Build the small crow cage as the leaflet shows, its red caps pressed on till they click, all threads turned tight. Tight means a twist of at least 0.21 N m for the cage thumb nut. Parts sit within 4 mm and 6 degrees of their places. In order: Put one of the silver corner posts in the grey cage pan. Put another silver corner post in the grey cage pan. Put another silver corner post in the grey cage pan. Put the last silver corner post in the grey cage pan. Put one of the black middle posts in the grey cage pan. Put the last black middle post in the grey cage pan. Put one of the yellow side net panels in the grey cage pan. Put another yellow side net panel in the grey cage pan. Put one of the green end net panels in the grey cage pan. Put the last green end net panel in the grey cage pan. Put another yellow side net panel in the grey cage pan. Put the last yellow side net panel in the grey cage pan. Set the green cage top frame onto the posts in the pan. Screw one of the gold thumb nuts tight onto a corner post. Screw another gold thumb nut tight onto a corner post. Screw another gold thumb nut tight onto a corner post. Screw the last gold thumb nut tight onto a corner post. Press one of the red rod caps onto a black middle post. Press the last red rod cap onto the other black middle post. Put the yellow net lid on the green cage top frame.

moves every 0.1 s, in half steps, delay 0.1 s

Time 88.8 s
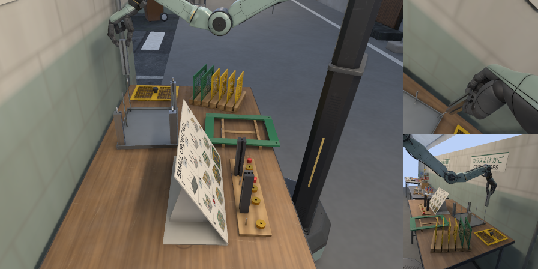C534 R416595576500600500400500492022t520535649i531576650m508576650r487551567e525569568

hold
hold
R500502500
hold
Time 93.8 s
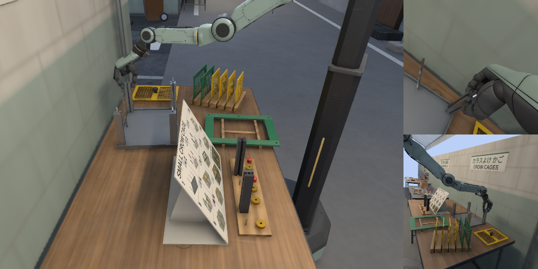C534 R416646576500600501400500492029t520531649i531579650m509579651r487551568e529574566

R504440495t500490499i500512500m499511499r500499506
R518440486500498500500t500493500r500499506
R536450475i500504500m500504500r500499506
R555468464498500499500
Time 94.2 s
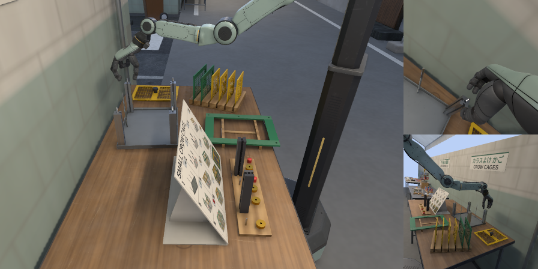C534 R418634574500600501400500491054t520520648i531593650m508592649r487549575e532578565

R567486457496502500500
R578496449494502499500
R586500442493500497500
R595504437493500497500
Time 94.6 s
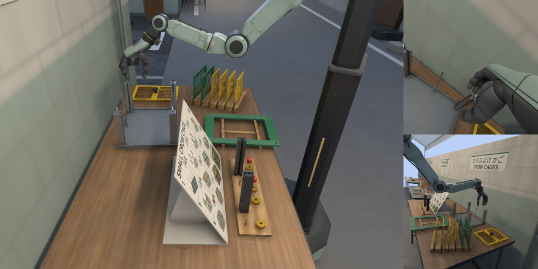C534 R432629565499600499400499492056t520518649i531594650m508594650r487548579e545591561

R599504433495502497500
R605504431495502497500
R606504429492500498500
R606504429492500498500
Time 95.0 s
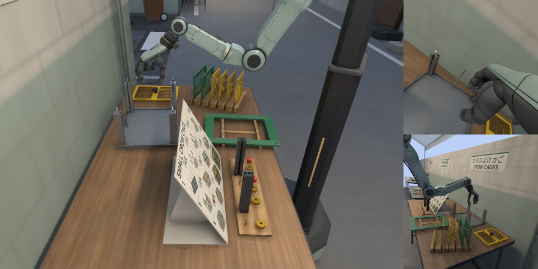C534 R453630551499600495400499494056t520518649i531594650m508594650r487548579e564603554

R603504430493502497500
R602504427493502497500
R601504424492500498500
R599504424492500498500
